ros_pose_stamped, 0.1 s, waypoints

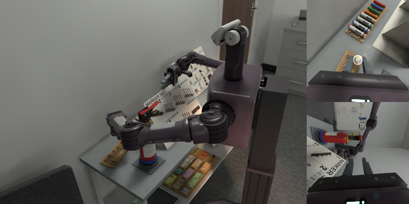R 446 -201 346, 19 97 -14, -8 15 99, 27. L 612 -9 85, 15 -55 -82, -96 -27 0, 27. Base. Camera -82 1002 1084, 37 -75 -54, -91 -41 -7
right_pose: {position: {x: 0.4464, y: -0.2011, z: 0.3455}, orientation: {x: 0.034, y: 0.753, z: 0.650, w: 0.099}}
right_gripper: {position: 0.0271}
left_pose: {position: {x: 0.6121, y: -0.0086, z: 0.0845}, orientation: {x: 0.760, y: -0.578, z: 0.237, w: 0.179}}
left_gripper: {position: 0.0266}
base: {forward: 0.0000, left: 0.0000, turn_left: 0.000}

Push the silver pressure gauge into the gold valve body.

right_pose: {position: {x: 0.4463, y: -0.2009, z: 0.3456}, orientation: {x: 0.034, y: 0.752, z: 0.651, w: 0.098}}
left_pose: {position: {x: 0.6040, y: -0.0106, z: 0.1423}, orientation: {x: 0.763, y: -0.574, z: 0.238, w: 0.182}}
left_gripper: {position: 0.0000}
base: {forward: -0.0001, left: 0.0002, turn_left: 0.000}
